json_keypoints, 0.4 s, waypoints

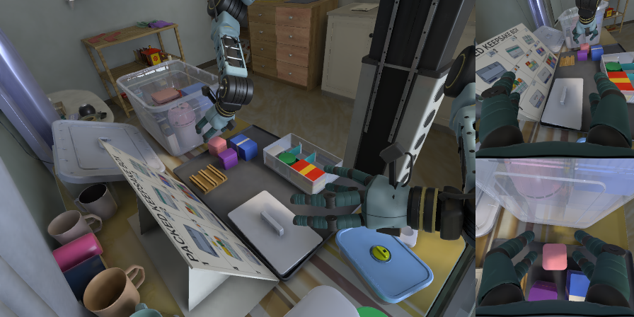R 391 -311 89, 9 -64 -76, -99 -15 0, 57, tips 19 -37 131, 19 37 131, -19 37 131, -19 -37 131. L 431 131 177, 31 -91 -28, -93 -24 -28, 112, tips 19 66 131, 19 -66 131, -19 -66 131, -19 66 131. Base. Camera 688 308 513, -40 -66 -63, -79 60 -12
{"right": {"points": [379.5, -234.4, 180.7, 428.9, -305.3, 89.0, 352.2, -316.6, 89.1], "thumb": [18.7, -37.1, 130.6], "index": [18.6, 36.5, 131.0], "middle": [-18.6, 36.6, 131.0], "ring": [-18.6, -37.0, 131.1]}, "left": {"points": [393.3, 240.1, 210.5, 369.5, 115.5, 159.2, 492.1, 146.6, 195.7], "thumb": [18.6, 66.1, 131.0], "index": [18.6, -66.2, 131.0], "middle": [-18.6, -66.2, 131.0], "ring": [-18.6, 66.1, 131.0]}, "base": [0.0, 0.0, 0.000]}

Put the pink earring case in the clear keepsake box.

{"right": {"points": [379.0, -234.3, 153.8, 429.2, -305.2, 62.1, 351.5, -316.7, 62.1], "thumb": [18.7, -37.3, 130.7], "index": [18.6, 36.9, 131.0], "middle": [-18.6, 37.0, 131.1], "ring": [-18.6, -37.6, 131.1]}, "left": {"points": [393.5, 240.3, 210.3, 369.7, 115.6, 159.1, 492.3, 146.8, 195.6]}}
